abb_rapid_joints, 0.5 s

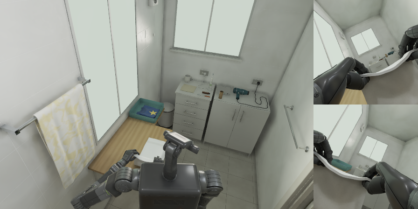R joints 10 3 -72 102 -75 -81 89, 377 70 155, 78 4 -62, 62 -22 76, 0, tips 16 47 122, 21 60 126, 4 57 124, -13 52 122, -28 55 109. L joints -10 52 -20 111 18 9 36, 428 214 155, 59 -51 -62, -61 22 -76, 0, tips 16 -46 122, 23 -57 126, 4 -53 124, -12 -50 122, -27 -52 109. Torso joints 390. Base. Camera -565 79 1356, 82 -1 -58, 1 -100 3
T_ROB_R: MoveAbsJ [10.4,2.7,-72.2,101.8,-74.5,-80.7,88.6], vmax, fine, tool0;
T_ROB_R: g_MoveTo 0.0;
T_ROB_R: Set_thumb [16.5,46.8,121.8];
T_ROB_R: Set_index [21.2,59.9,125.9];
T_ROB_R: Set_middle [4.2,56.6,124.2];
T_ROB_R: Set_ring [-12.6,52.3,121.8];
T_ROB_R: Set_little [-27.7,54.7,109.3];
T_ROB_L: MoveAbsJ [-9.7,52.3,-20.0,110.9,17.8,8.9,35.7], vmax, fine, tool0;
T_ROB_L: g_MoveTo 0.0;
T_ROB_L: Set_thumb [16.4,-45.9,122.1];
T_ROB_L: Set_index [22.8,-57.2,125.8];
T_ROB_L: Set_middle [4.2,-53.1,123.6];
T_ROB_L: Set_ring [-12.3,-50.0,121.9];
T_ROB_L: Set_little [-27.1,-52.1,109.3];
Set_torso [390.1];
Set_base [0.0,0.0,0.0];

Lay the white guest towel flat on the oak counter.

T_ROB_R: MoveAbsJ [5.4,1.0,-77.9,94.0,-79.6,-84.3,97.1], vmax, fine, tool0;
T_ROB_R: Set_thumb [19.2,69.8,108.9];
T_ROB_R: Set_index [19.9,40.1,117.9];
T_ROB_R: Set_middle [4.5,50.3,121.4];
T_ROB_L: MoveAbsJ [-20.7,51.8,-17.4,107.5,16.4,17.7,32.8], vmax, fine, tool0;
T_ROB_L: Set_thumb [19.5,-70.2,109.0];
T_ROB_L: Set_index [19.8,-38.2,117.6];
T_ROB_L: Set_middle [4.4,-48.1,121.7];
T_ROB_L: Set_ring [-12.3,-49.9,121.9];
T_ROB_L: Set_little [-27.0,-52.1,109.4];
